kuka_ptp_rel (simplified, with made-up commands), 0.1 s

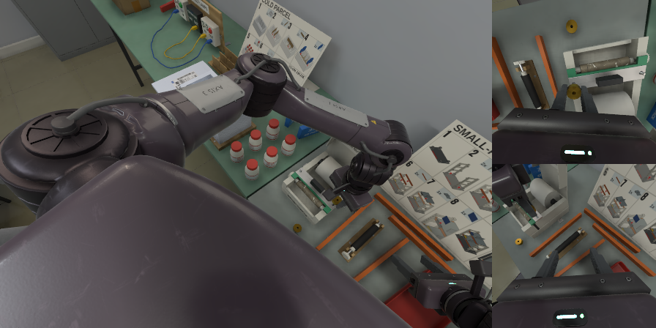R joints 74 83 -117 124 -12 -14 -111, 417 -219 174, 49 42 -76, 64 -77 -1, 61. L joints 72 8 -99 73 -74 -14 127, 465 -8 118, 0 0 -100, 45 89 0, 25. Torso joints 873. Base. Camera 105 41 767, 36 33 -87, 67 -75 0

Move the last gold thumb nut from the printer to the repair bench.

R: PTP_REL {A1 0.02, A2 -0.03, A3 0.02, A4 0.04, A5 -0.04, A6 -0.06, A7 0.04}
L: PTP_REL {A1 1.32, A2 1.81, A3 -1.47, A4 3.00, A5 0.84, A6 0.85, A7 -7.56}
L: GRIP(0.0)
